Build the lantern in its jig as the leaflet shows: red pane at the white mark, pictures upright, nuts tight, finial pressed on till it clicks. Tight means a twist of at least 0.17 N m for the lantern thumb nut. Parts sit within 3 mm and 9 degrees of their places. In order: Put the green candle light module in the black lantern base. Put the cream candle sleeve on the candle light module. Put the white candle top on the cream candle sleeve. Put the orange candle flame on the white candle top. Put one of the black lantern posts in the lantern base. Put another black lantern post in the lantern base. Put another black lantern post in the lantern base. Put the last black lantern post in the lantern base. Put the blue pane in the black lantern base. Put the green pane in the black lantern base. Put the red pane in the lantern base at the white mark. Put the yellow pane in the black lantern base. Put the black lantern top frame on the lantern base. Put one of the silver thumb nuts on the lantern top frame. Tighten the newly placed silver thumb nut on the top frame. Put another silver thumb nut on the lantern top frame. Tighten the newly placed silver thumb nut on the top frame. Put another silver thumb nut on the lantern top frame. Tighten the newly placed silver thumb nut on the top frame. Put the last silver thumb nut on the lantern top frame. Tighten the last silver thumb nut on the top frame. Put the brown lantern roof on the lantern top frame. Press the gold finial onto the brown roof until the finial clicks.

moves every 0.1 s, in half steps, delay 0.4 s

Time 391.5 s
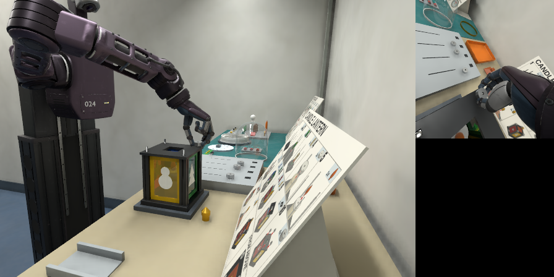C512 R496538426499600499599501512016t511526604i522554605m504554605r491536547l482535543e422472384

hold
R499496503498524501500t510528487m500486494
R499496506500546500500e530482535
R500498507500560500500e536460551
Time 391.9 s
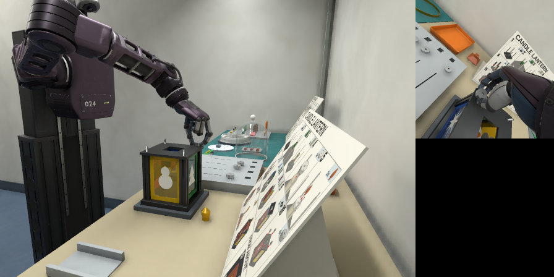C512 R496538426501600499595499470016t510525604i522553605m504554605r491536547l482535543e427472387

R500496507499556498500e536454558
R501496504499540498500
R499496503t510528487i495484493
hold
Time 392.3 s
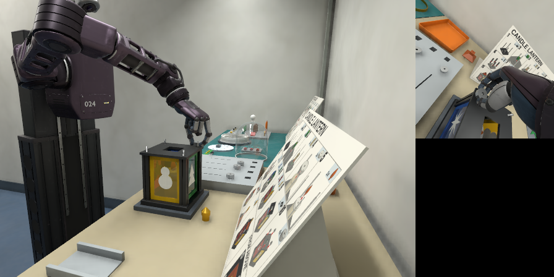C512 R496538426500600499590500456015t511525604i522553605m504554605r491536547l482535543e430471390

hold
hold
hold
R498496501
